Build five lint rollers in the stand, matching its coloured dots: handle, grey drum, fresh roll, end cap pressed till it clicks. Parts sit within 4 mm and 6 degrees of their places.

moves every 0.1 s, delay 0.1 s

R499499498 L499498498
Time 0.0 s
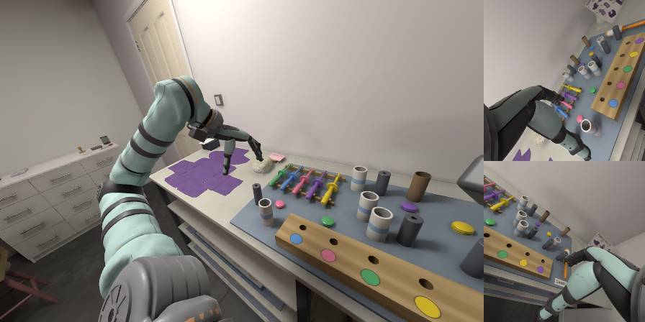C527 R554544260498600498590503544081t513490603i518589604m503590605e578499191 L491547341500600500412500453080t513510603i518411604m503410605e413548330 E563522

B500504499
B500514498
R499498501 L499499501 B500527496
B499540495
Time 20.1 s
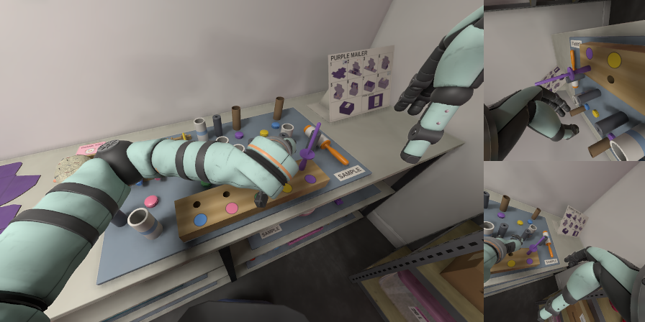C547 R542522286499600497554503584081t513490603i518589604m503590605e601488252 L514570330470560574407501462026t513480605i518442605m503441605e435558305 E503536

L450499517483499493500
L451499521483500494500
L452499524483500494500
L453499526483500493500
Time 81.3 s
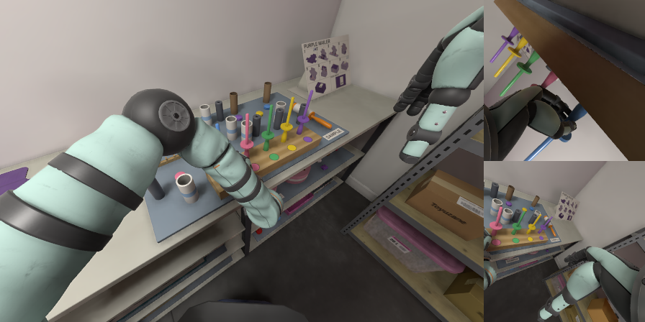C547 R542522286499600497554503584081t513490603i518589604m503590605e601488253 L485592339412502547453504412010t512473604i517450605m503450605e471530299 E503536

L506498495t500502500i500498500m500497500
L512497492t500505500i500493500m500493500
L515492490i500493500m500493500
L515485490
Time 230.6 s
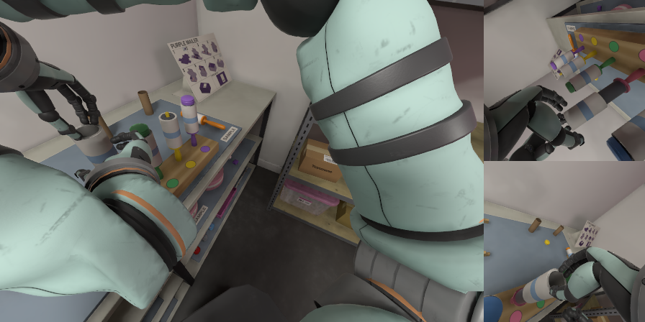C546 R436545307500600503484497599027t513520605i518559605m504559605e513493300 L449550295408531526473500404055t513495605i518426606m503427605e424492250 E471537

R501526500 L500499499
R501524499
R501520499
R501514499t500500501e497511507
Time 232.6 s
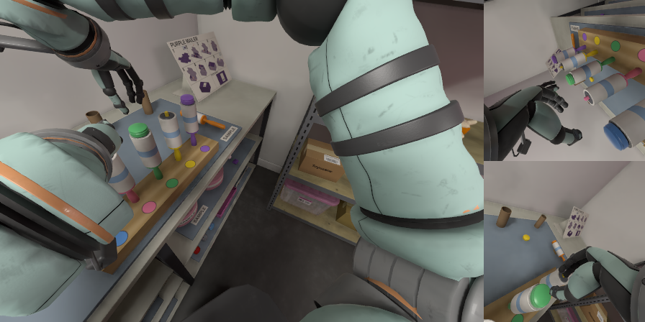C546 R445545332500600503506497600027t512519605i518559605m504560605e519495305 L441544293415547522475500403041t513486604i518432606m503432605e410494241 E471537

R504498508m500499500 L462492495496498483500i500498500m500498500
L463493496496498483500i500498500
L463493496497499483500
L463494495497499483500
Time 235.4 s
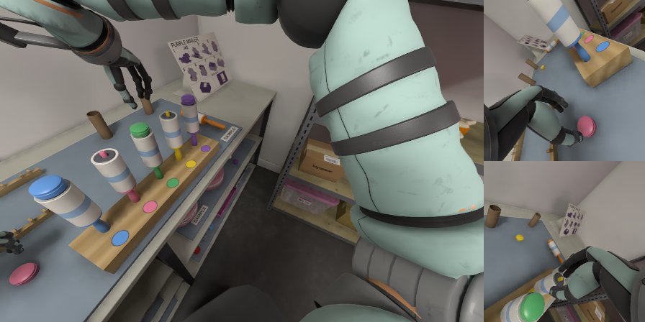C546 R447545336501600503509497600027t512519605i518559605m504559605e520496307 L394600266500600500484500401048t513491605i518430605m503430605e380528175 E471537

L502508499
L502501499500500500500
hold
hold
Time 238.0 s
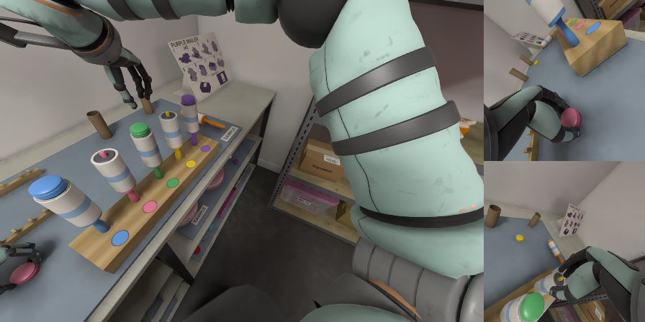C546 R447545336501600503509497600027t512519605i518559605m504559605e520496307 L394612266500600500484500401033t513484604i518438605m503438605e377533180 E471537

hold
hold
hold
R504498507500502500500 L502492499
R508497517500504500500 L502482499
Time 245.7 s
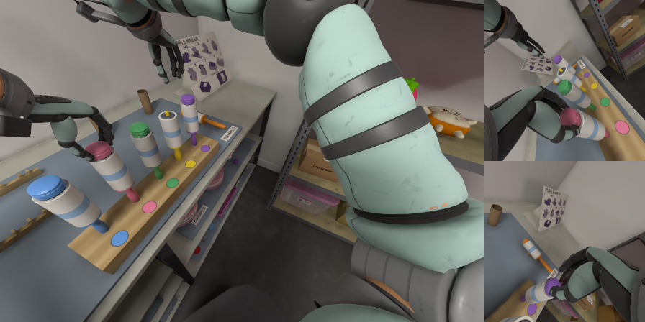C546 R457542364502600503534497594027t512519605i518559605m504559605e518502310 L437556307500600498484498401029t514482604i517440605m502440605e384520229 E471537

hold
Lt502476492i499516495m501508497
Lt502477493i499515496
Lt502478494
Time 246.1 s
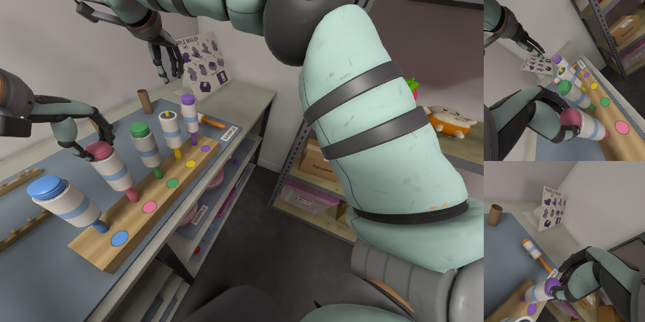C546 R457542364502600503534497594027t512519605i518559605m504559605e518502310 L437556307500600498484498401029t514482604i518440605m503440605e384520230 E471537

hold
hold
Lt501477493
hold
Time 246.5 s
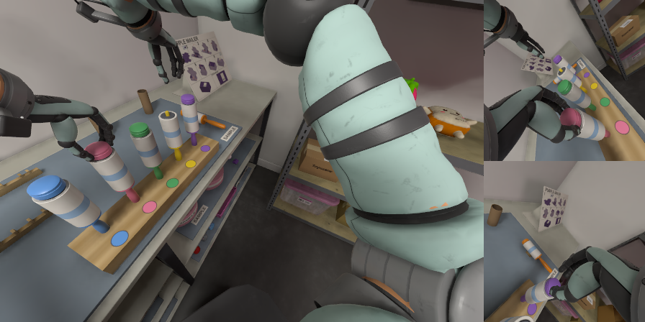C546 R457542364502600503534497594027t512519605i518559605m504559605e518502310 L437556307500600498484498401030t514482604i518440605m503440605e384520229 E471537

hold
Lt502475493i499516496
hold
Lt502475492
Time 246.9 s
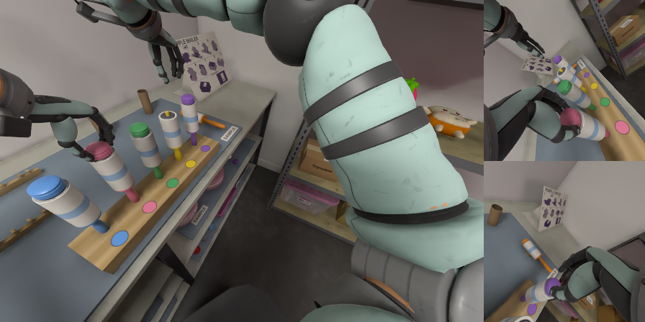C546 R457542364502600503534497594027t512519605i518559605m504559605e518502310 L437556307500600498484498401029t514482604i518440605m503440605e384520230 E471537

hold
Lt502477493
hold
Lt501478494i499515496
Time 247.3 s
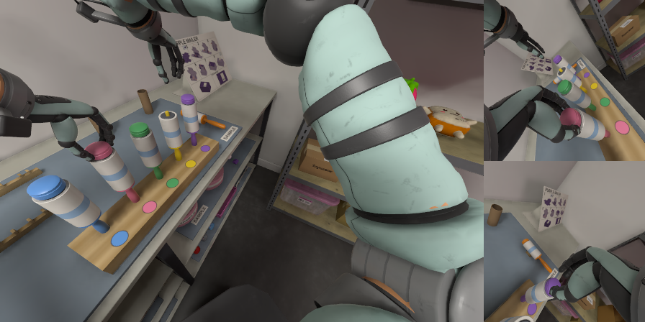C546 R457542364502600503534497594027t512519605i518559605m504559605e518502310 L437556307500600498484498401029t514482604i518440605m503440605e384520230 E471537

Lm500507498
Lt501479494
Li499514496
hold
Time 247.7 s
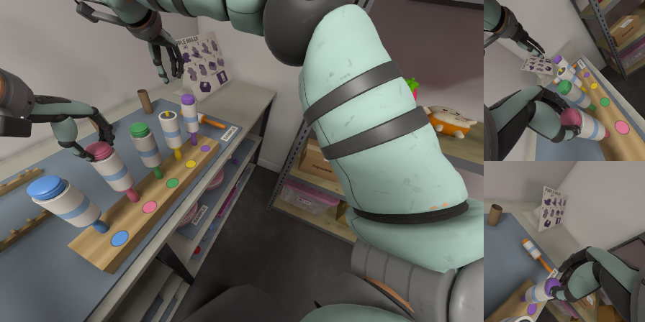C546 R457542364502600503534497594027t512519605i518559605m504559605e518502310 L437556307500600498484498401029t514482604i518440605m503440605e384520229 E471537

hold
hold
Lt501477494i499515496
hold
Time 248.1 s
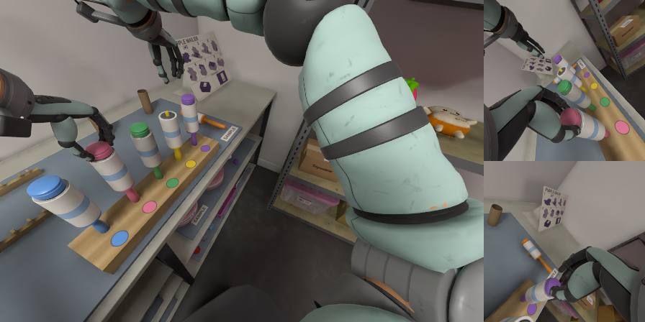C546 R457542364502600503534497594027t512519605i518559605m504559605e518502310 L437556307500600498484498401029t514482604i518440605m503440605e384520229 E471537

hold
hold
Lt501478494
hold
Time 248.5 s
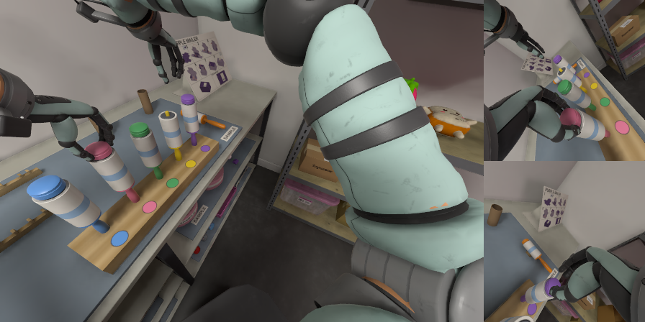C546 R457542364502600503534497594027t512519605i518559605m504559605e518502310 L437556307500600498484498401029t514482605i518440605m503440605e384520230 E471537

Lt501479494i499514496
hold
hold
hold
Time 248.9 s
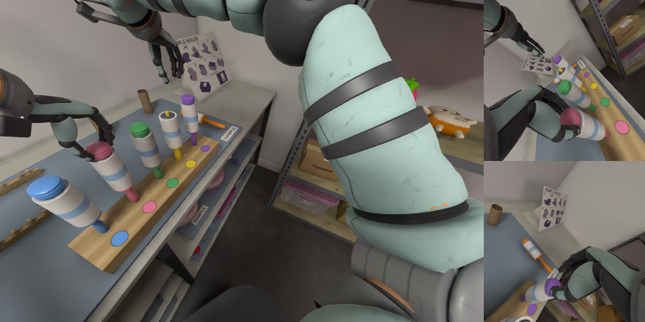C546 R457542364502600503534497594027t512519605i518559605m504559605e518502310 L437556307500600498484498401030t514482605i518440605m503440605e384520230 E471537

hold
hold
hold
hold
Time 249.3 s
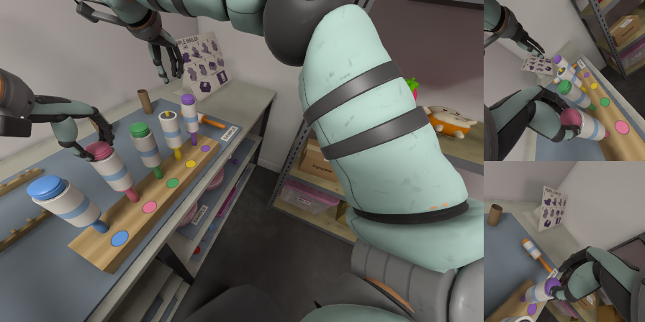C546 R457542364502600503534497594027t512519605i518559605m504559605e518502310 L437556307500600498484498401030t514482605i518440605m503440605e384520230 E471537

hold
hold
hold
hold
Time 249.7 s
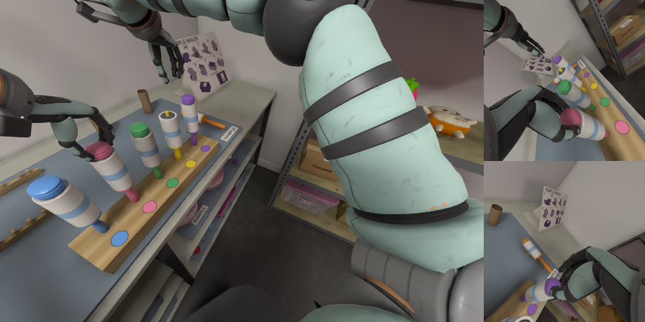C546 R457542364502600503534497594027t512519605i518559605m504559605e518502310 L437556307500600498484498401030t514482605i518440605m503440605e384520230 E471537

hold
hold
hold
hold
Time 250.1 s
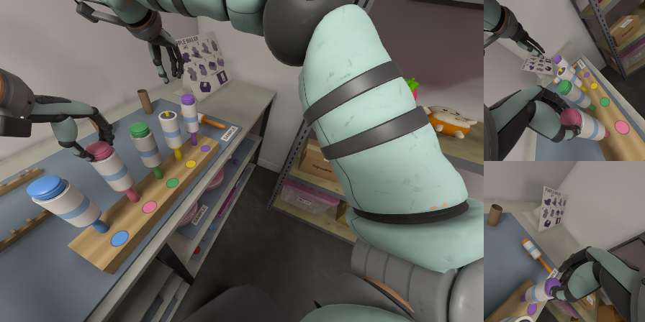C546 R457542364502600503534497594027t512519605i518559605m504559605e518502310 L437556307500600498484498401030t514482605i518440605m503440605e384520230 E471537

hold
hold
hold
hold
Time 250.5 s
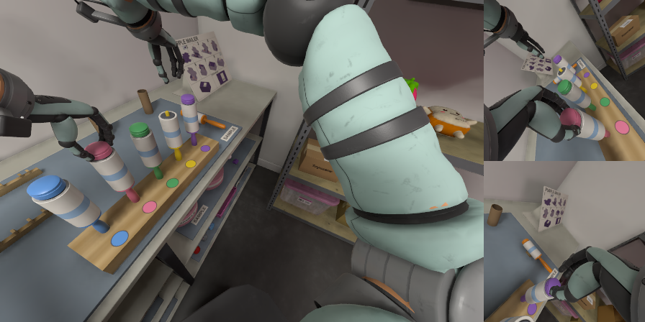C546 R457542364502600503534497594027t512519605i518559605m504559605e518502310 L437556307500600498484498401030t514482605i518440605m503440605e384520230 E471537

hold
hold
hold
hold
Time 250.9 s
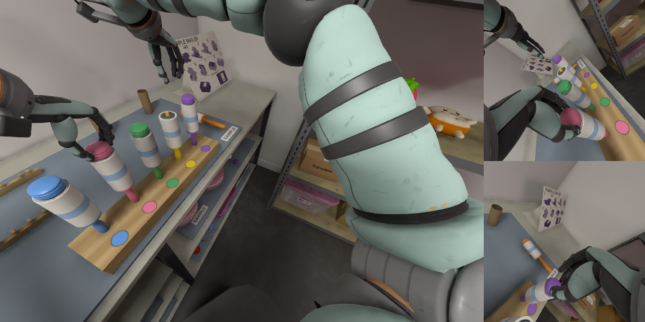C546 R457542364502600503534497594027t512519605i518559605m504559605e518502310 L437556307500600498484498401030t514482605i518440605m503440605e384520230 E471537

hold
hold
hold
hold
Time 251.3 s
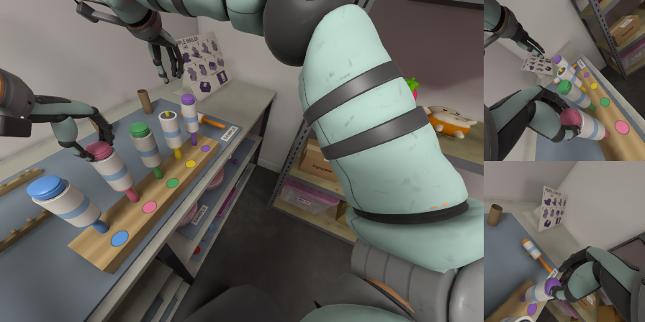C546 R457542364502600503534497594027t512519605i518559605m504559605e518502310 L437556307500600498484498401029t514482605i518440605m503440605e384520230 E471537

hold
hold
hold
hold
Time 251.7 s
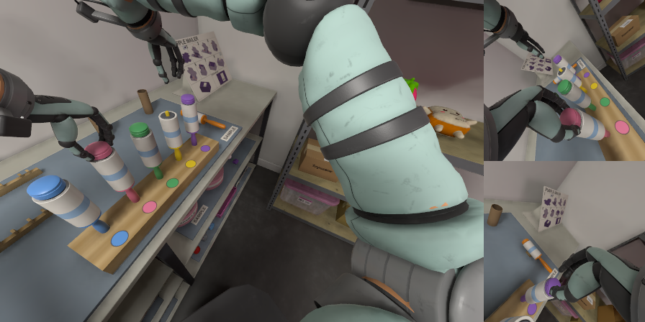C546 R457542364502600503534497594027t512519605i518559605m504559605e518502310 L437556307500600498484498401029t514482605i518440605m503440605e384520230 E471537

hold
L501501499
L501504499t500483496i500511497m501506498
Lt500494499i500504499m500502499
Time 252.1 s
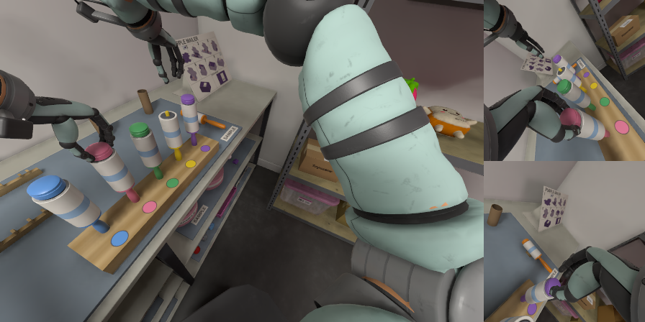C546 R457542364502600503534497594027t512519605i518559605m504559605e518502310 L437557307500600498484498401030t514482605i518440605m503440605e384520230 E471537

L501498500t500501500i500499500m500499500
Lt500501500m500499500
L501496499t500501500i500498500m500498500
L501491499t500502500i500498500m500498500
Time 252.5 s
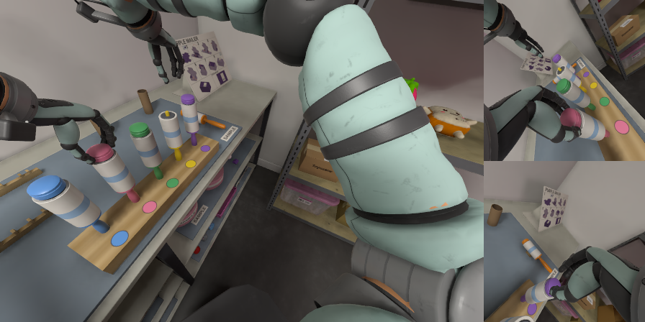C546 R457542364502600503534497594027t512519605i518559605m504559605e518502310 L437557307500600498484498401034t514484605i518438605m503438605e384520230 E471537

L501484500t500505500i500494500m500494500
L502478499t499508500i500493500m500493500
L502475499t499506500m501494500
L501479500t499503500m501497500
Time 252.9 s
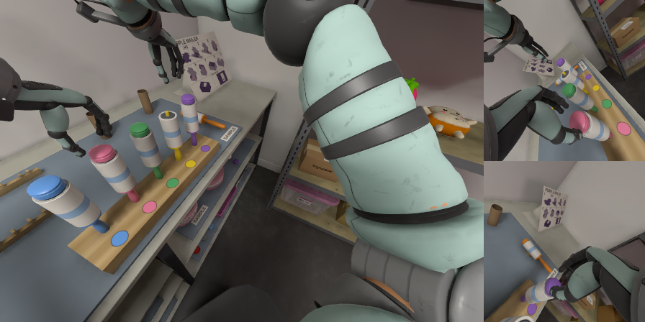C546 R457542364502600503534497594027t512519605i518559605m504559605e518502310 L437550307500600498484498401045t514490605i518432606m503432605e385518229 E471537

L501485500
L501492499
hold
hold
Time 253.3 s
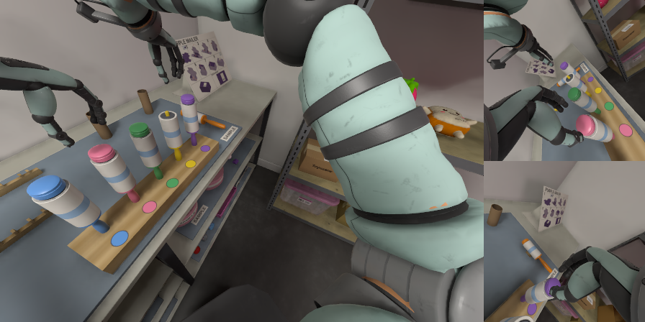C546 R457542364502600503534497594027t512519605i518559605m504559605e518502310 L437545307500600498484498401049t513492605i518430605m503430605e386515229 E471537

hold
B502495506
B506486517
B510476529
B515466540
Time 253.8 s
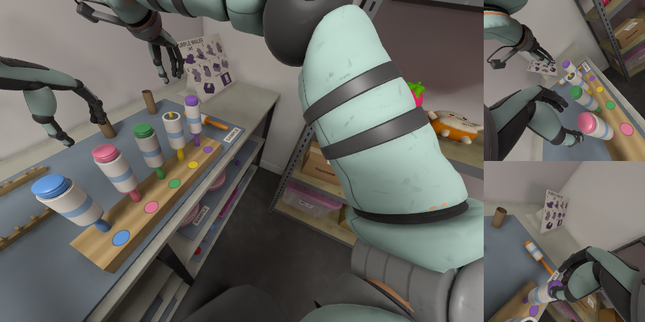C546 R457542364502600503534496594027t512519605i518559605m504559605e519502310 L438545307500600499484499401049t513492605i518430605m503430605e387515231 E471537

B519458550
B522452558
B524447564
B526444569
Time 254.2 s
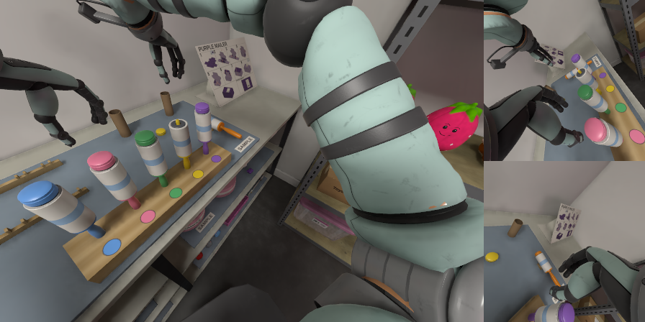C546 R457542364502600503534497594027t512519605i518559605m504559605e518502308 L437545307500600498484498401049t513492605i518430605m503430605e385515231 E471537

B528442571
B528442571
B527443570
B525446566
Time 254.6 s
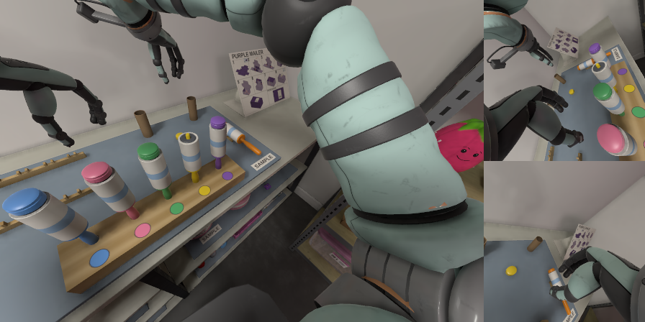C546 R456542364502600503534497594027t512519605i518559605m504559605e517502307 L437545307500600498484498401049t513492605i518430605m503430605e384515230 E471537

B523451560
B520457552
B516465542
B512474532
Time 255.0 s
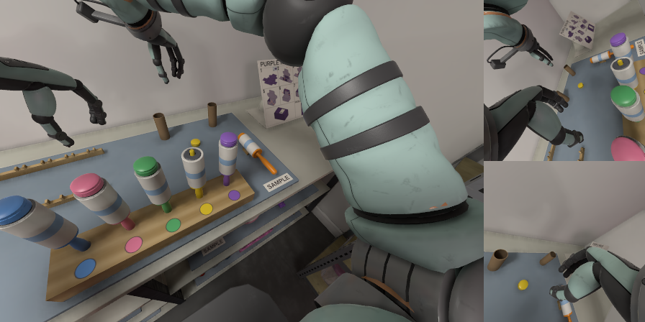C547 R456542364502600503534497594027t512519605i518559605m504559605e517502307 L437545307500600498484498401049t513492605i518430605m503430605e384515229 E471537

B507483520
B503492509
hold
hold
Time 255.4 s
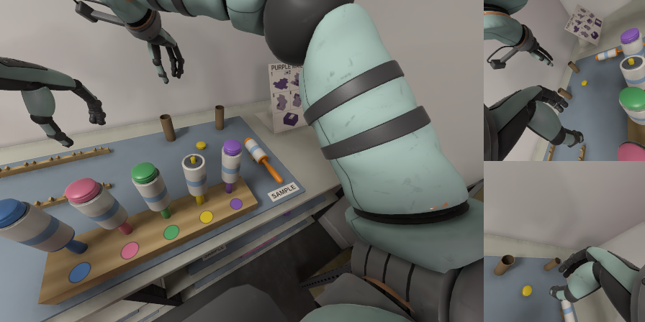C547 R457542363502600503534497594027t512519605i518559605m504559605e517502309 L437545307500600498484498401049t513492605i518430605m503430605e386515228 E471537

hold
hold
hold
hold
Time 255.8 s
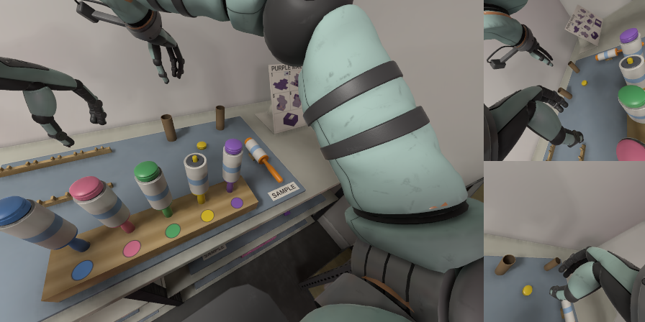C546 R457542364502600503534497594027t512519605i518559605m504559605e518502310 L437545307500600498484498401049t513492605i518430605m503430605e386515229 E471537

hold
hold
hold
R503506501500498500500t500498500i500502500m500502500
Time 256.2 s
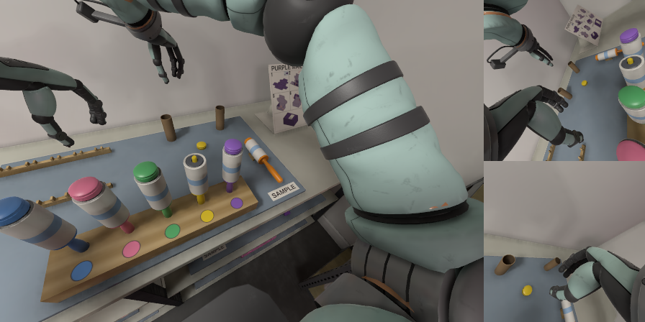C546 R457542364502600503534497594027t512519605i518559605m504559605e518502310 L437545307500600498484498401049t513492605i518430605m503430605e386515229 E471537

R505516503500495500500t500493500i500508500m500508500
R508528506499492500500t500490500i500510500m500511500
R510538508499489501500
R511544510499486501500
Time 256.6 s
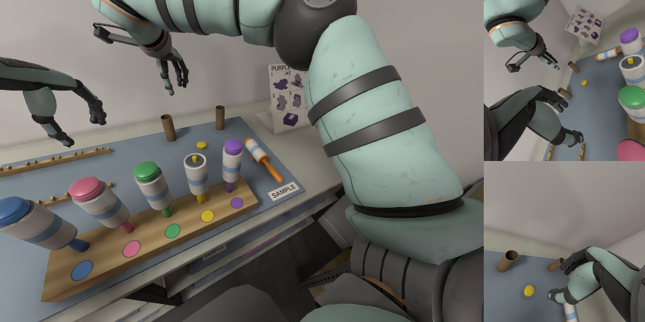C546 R459552366502600502524497597042t512512605i518567605m504567605e522504314 L437545307500600498484498401049t513492605i518430605m503430605e386515229 E471537

R512547510499485500500
R512549510499486500500
R512549510499486501500
R511549510499485501500
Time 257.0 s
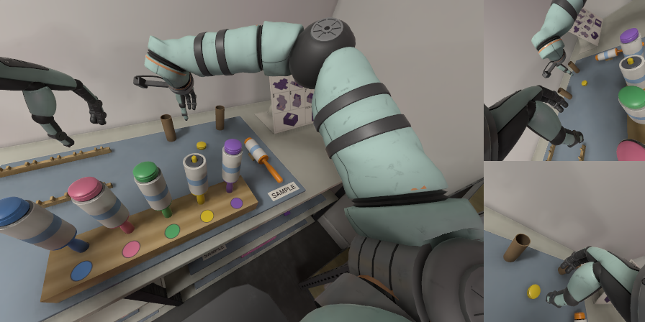C546 R463574371501600501503499600047t512509605i518569605m504570605e532513323 L437545307500600498484498401049t513492605i518430605m503430605e386515229 E471537

R511548510499486501500
R511546510500487501500
R509542508500489501500
R506531504500493500500
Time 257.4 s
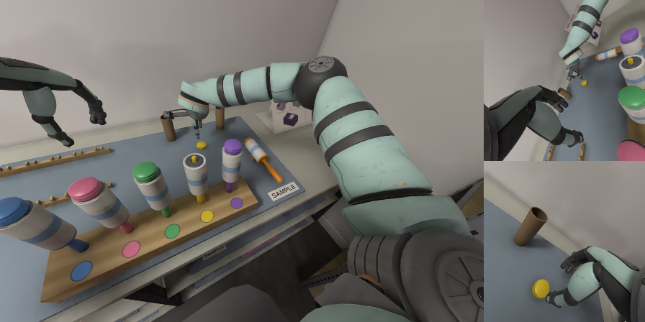C546 R467596376500600500482500598048t512509605i518569605m504570605e539525328 L437545307500600498484498401049t513492605i518430605m503430605e386515229 E471537

R503519502500497500500
R501509500
hold
hold
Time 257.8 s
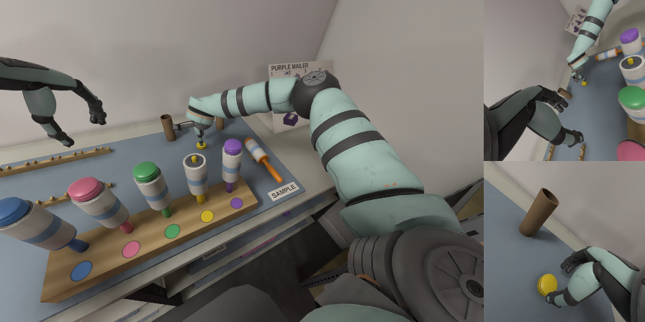C546 R468604377500600500477500597048t512509605i518569605m504570605e540532330 L437545307500600498484498401049t513492605i518430605m503430605e386515229 E471537

R501498498500499500500
hold
hold
hold
R500506500
